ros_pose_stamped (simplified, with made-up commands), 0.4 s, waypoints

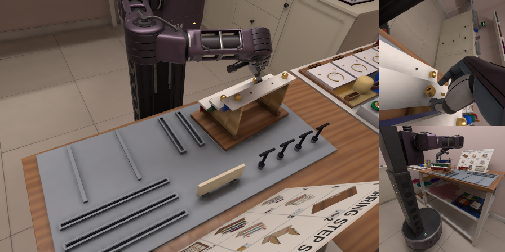R 428 91 954, 22 41 -89, -89 46 0, 17, tips 13 19 104, 13 60 105, 6 37 62, -8 34 55, -18 33 50. Base. Camera 868 -459 1399, -57 40 -72, 51 86 8
pose: {position: {x: 0.4280, y: 0.0909, z: 0.9538}, orientation: {x: -0.502, y: 0.831, z: 0.125, w: 0.205}}
gripper: {position: 0.0168}
thumb: {thumb_x: 0.0125, thumb_y: 0.0187, thumb_z: 0.1045}
index: {index_x: 0.0127, index_y: 0.0596, index_z: 0.1053}
middle: {middle_x: 0.0056, middle_y: 0.0366, middle_z: 0.0621}
ring: {ring_x: -0.0081, ring_y: 0.0339, ring_z: 0.0551}
little: {little_x: -0.0181, little_y: 0.0331, little_z: 0.0496}
base: {forward: 0.0000, left: 0.0000, turn_left: 0.000}

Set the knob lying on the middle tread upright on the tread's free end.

pose: {position: {x: 0.4282, y: 0.0879, z: 0.9394}, orientation: {x: -0.496, y: 0.833, z: 0.124, w: 0.209}}
gripper: {position: 0.0171}
thumb: {thumb_x: 0.0125, thumb_y: 0.0184, thumb_z: 0.1049}
middle: {middle_x: 0.0056, middle_y: 0.0367, middle_z: 0.0615}
ring: {ring_x: -0.0082, ring_y: 0.0339, ring_z: 0.0551}
little: {little_x: -0.0177, little_y: 0.0330, little_z: 0.0488}
base: {forward: -0.0001, left: 0.0001, turn_left: 0.000}
